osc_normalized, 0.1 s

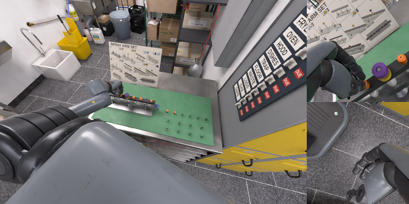R 15 -336 701, -78 0 -62, 62 1 -78, 32, tips 17 23 124, 26 71 125, 6 71 124, -15 71 121. L 384 449 1036, 7 2 -100, -95 -29 -8, 0, tips 16 -38 123, 24 -53 124, 6 -56 125, -13 -40 64. Base. Head 31 57. Camera 112 37 1617, 46 27 -84, 51 -86 0

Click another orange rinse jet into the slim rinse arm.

[0.000, 0.000, 0.000, 0.000, 0.000, 0.000, 0.35, 0.000, 0.000, 0.000, 0.000, 0.000, 0.000, 0.000, 0.000, 0.000, 0.000, 0.000, 0.000, 0.010, -0.042, 0.068, 0.000, 0.000, 0.000, 0.80, 0.000, 0.021, 0.000, 0.006, -0.043, 0.004, 0.000, -0.030, 0.002, 0.000, 0.000, 0.007, 0.000, 0.000, 0.000, 0.000, 0.000]
